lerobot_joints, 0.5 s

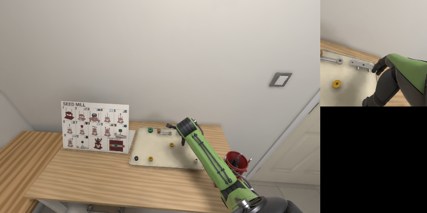R joints 11 31 109 -98 58, 489 -392 988, 2 0 -100, 54 -84 1, 71, tips 15 5 124, 24 90 125, 7 92 125, -10 40 66. Torso joints 812. Base. Camera 128 -40 1581, 71 -36 -61, -46 -89 0
{"j1.pos": 10.8, "j2.pos": 31.1, "j3.pos": 109.1, "j4.pos": -98.4, "j5.pos": 57.8, "grip.pos": 74, "thumb_x.pos": 15.2, "thumb_y.pos": 4.5, "thumb_z.pos": 124.5, "index_x.pos": 23.6, "index_y.pos": 89.6, "index_z.pos": 125.2, "middle_x.pos": 6.5, "middle_y.pos": 91.6, "middle_z.pos": 125.1, "ring_x.pos": -10.0, "ring_y.pos": 40.5, "ring_z.pos": 66.2, "t1.pos": 812.1, "forward.pos": 0.0, "left.pos": 0.0, "turn_left.pos": 0.0}

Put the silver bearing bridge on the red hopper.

{"j1.pos": 23.7, "j2.pos": 29.2, "j3.pos": 81.7, "j4.pos": -79.6, "j5.pos": 33.4, "grip.pos": 43, "thumb_x.pos": 15.2, "thumb_y.pos": 18.5, "thumb_z.pos": 124.5, "index_x.pos": 23.7, "index_y.pos": 77.6, "index_z.pos": 125.2, "middle_x.pos": 6.4, "middle_y.pos": 78.3, "middle_z.pos": 125.2, "ring_x.pos": -10.0, "ring_y.pos": 40.5, "ring_z.pos": 65.2, "t1.pos": 812.1, "forward.pos": 0.0, "left.pos": 0.0, "turn_left.pos": 0.0}
